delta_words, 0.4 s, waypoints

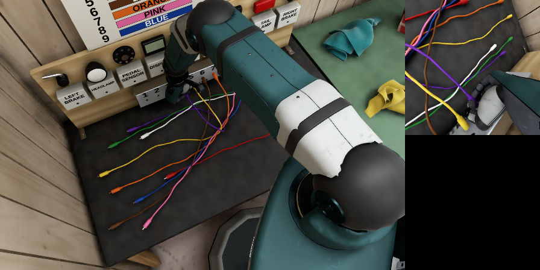R -97 925 624, 40 77 49, -72 59 -35, 0, tips 17 36 106, 18 57 108, 7 45 63. Base. Camera 990, -4 90 44, 100 4 0

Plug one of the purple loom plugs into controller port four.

R left 1 down 2 away 2 tipaway 0 open 1t502508496i502491494m500500499 B500500500
